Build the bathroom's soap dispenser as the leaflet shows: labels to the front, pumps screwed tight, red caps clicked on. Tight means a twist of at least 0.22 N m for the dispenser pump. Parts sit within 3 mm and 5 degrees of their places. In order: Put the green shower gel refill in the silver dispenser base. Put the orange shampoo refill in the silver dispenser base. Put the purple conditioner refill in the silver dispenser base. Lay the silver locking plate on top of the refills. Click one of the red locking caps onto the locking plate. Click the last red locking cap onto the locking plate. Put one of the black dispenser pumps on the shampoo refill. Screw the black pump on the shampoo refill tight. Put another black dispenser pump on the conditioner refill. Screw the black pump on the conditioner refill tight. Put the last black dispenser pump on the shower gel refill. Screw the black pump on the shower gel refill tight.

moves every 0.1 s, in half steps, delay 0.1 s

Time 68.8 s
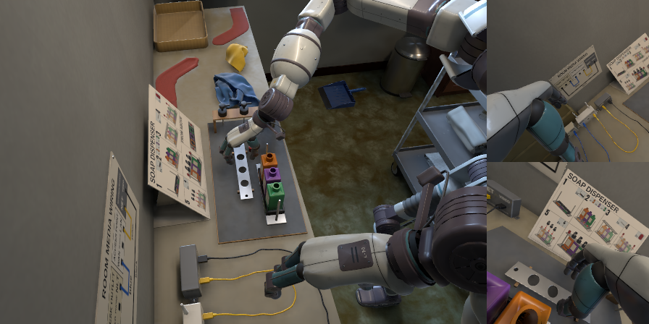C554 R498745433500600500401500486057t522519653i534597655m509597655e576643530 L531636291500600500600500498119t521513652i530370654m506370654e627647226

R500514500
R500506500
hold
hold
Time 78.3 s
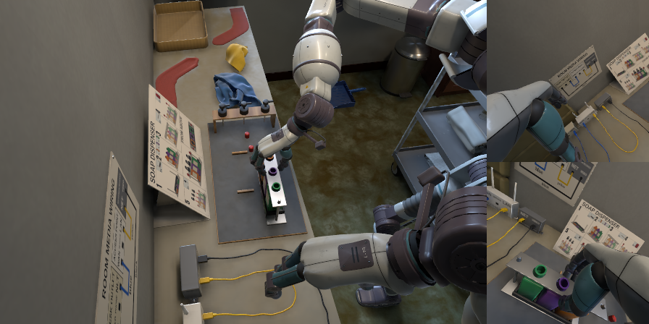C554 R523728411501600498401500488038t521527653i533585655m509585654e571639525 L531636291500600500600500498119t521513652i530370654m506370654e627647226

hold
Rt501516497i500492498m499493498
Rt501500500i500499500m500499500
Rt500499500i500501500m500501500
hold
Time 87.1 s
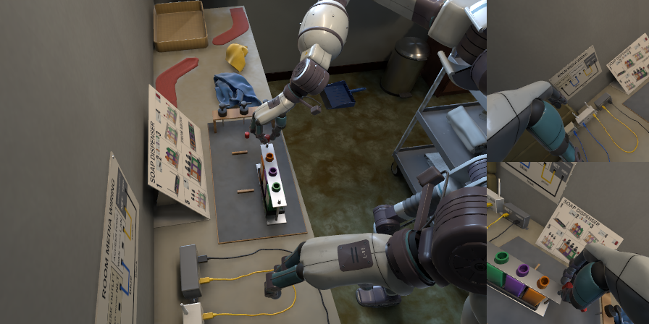C554 R520718435500600500401500487007t521543653i534569654m509572654e589631542 L531636291500600500600500498119t521513652i530370654m506370654e627647226

hold
R500500500
hold
hold
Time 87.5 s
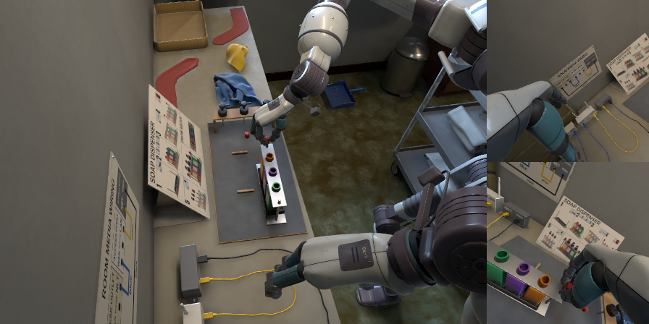C554 R520719435500600500401500487008t521542653i534569655m509573654e589631542 L531636291500600500600500498119t521513652i530370654m506370654e627647226

hold
R500502500
R501504498
R501506498
R501510498
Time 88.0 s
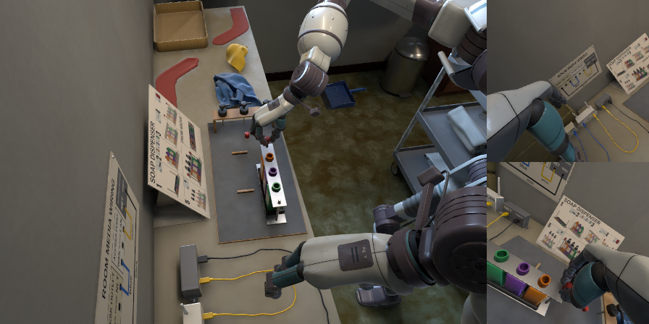C554 R520720435500600500401500487008t521542654i534569655m509573654e589632542 L531636291500600500600500498119t521513652i530370654m506370654e627647226

R500514500
R502514501
R500510500
hold
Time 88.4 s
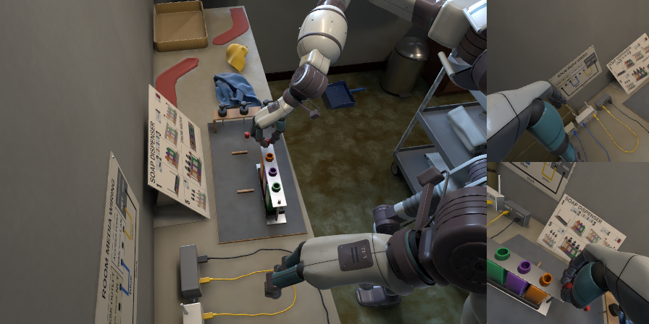C554 R520722435500600500401500487008t521542654i534569655m509573654e589633542 L531636291500600500600500498119t521513652i530370654m506370654e627647226

hold
hold
R500504500t501513496i499494498m500495498
R500510500t502520493i498490496m500491496
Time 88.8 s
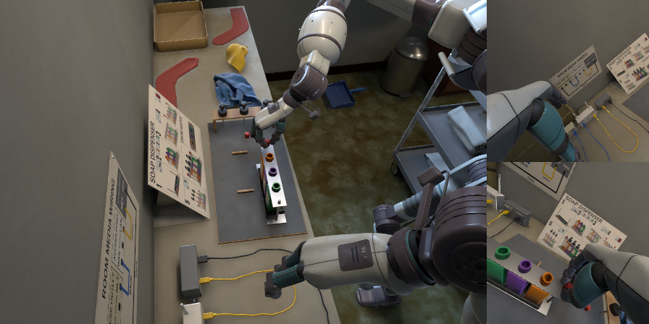C554 R520723435500600500401500487008t521542653i534569655m509572654e589633542 L531636291500600500600500498119t521513652i530370654m506370654e627647226

R500516500e495502496
R500518500t502521493i498489496m499490496
R498518499
R498514499
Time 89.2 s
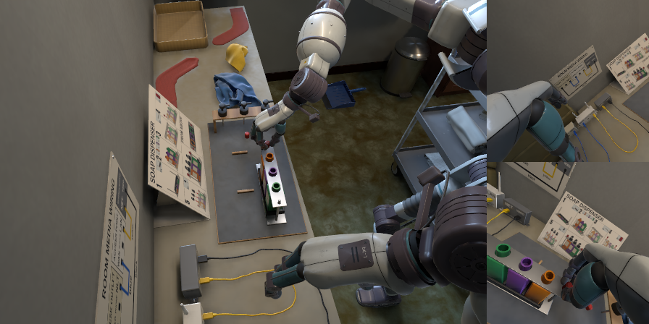C554 R520725435500600500401500487006t521543653i534568654m509572654e588634541 L531636291500600500600500498119t521513652i530370654m506370654e627647226

R500514500t502524492i497489496m499489495
Rt503527490i497488495m499488494
Rt504529488i497487494m499486493
hold
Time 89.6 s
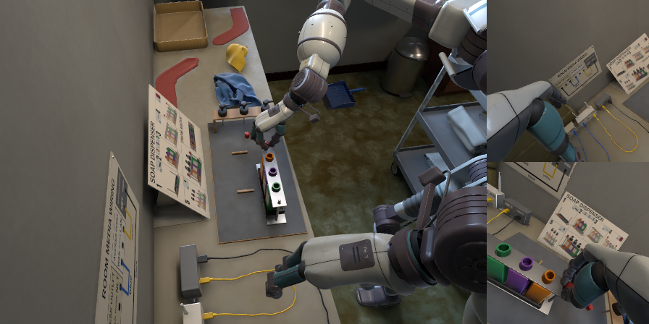C554 R520725435500600500401499487005t520543653i534566654m508571653e588634541 L531636291500600500600500498119t521513652i530370654m506370654e627647226

Ri497488495m500487494
R497508501
R498504499
R498500499
R499496497
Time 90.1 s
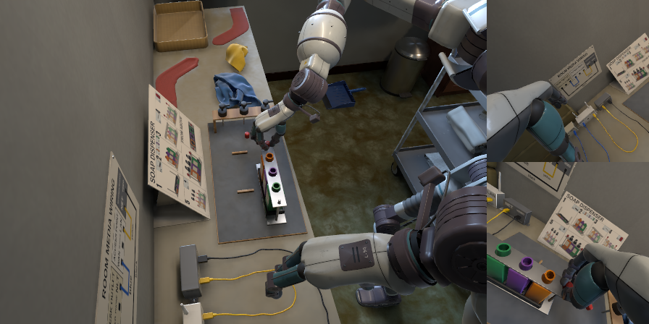C554 R521725435500600500401500487004t521544653i534566654m508572654e588634541 L531636291500600500600500498119t521513652i530370654m506370654e627647226

R499494497
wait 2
R499498497
R499500497t503522492i497491496m500489495
Rt501507498i499497499m500496499
